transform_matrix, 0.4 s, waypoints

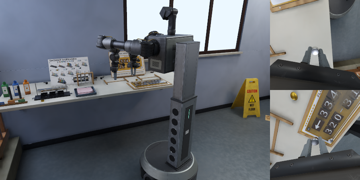R 534 -15 123, 0 0 -100, -94 -34 0, 24. L 536 217 122, 0 0 -100, -71 70 0, 24. Base. Camera -940 1259 646, 71 -62 -34, -66 -75 -1
right matrix: 0.340 -0.940 -0.004 0.534 -0.940 -0.340 0.003 -0.015 -0.004 0.003 -1.000 0.123; gripper: 0.024
left matrix: -0.703 -0.711 0.002 0.536 -0.711 0.703 0.005 0.217 -0.005 0.002 -1.000 0.122; gripper: 0.024
base: 0.000 0.000 0.000

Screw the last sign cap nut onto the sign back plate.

right matrix: 0.340 -0.940 -0.003 0.533 -0.940 -0.340 0.003 -0.015 -0.003 0.002 -1.000 0.123; gripper: 0.015
left matrix: -0.703 -0.711 0.003 0.536 -0.711 0.703 0.005 0.217 -0.006 0.001 -1.000 0.123; gripper: 0.015
base: 0.000 0.000 -0.239
